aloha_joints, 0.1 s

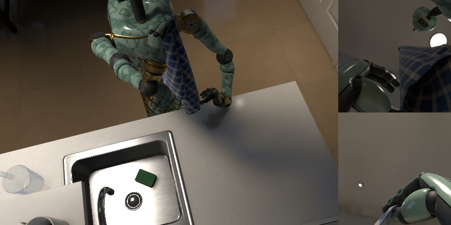R joints 117 -15 90 15 63 -80 -67, 325 86 1589, -68 70 21, 14 -15 98, 0, tips 9 36 104, 18 37 104, 2 42 107. L joints 27 39 112 56 34 -110 -143, 349 163 1109, 32 -88 36, 12 -34 -93, 41, tips 13 -12 105, 18 -66 105, 4 -66 105. Torso joints 836. Camera 874 36 2182, -42 -1 -91, 21 97 -11
[0.476, 0.685, 1.959, 0.970, 0.585, -1.912, -2.488, 0.51, 0.013, -0.012, 0.105, 0.018, -0.066, 0.105, 0.004, -0.066, 0.105, 2.044, -0.270, 1.577, 0.256, 1.103, -1.394, -1.162, 0.00, 0.009, 0.036, 0.104, 0.018, 0.037, 0.104, 0.002, 0.042, 0.107, 0.836]

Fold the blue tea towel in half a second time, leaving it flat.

[0.473, 0.704, 1.960, 1.054, 0.575, -1.856, -2.525, 0.52, 0.013, -0.012, 0.105, 0.018, -0.067, 0.105, 0.004, -0.066, 0.105, 2.044, -0.279, 1.581, 0.242, 1.099, -1.395, -1.156, 0.00, 0.016, 0.066, 0.088, 0.015, 0.021, 0.094, 0.005, 0.028, 0.099, 0.836]
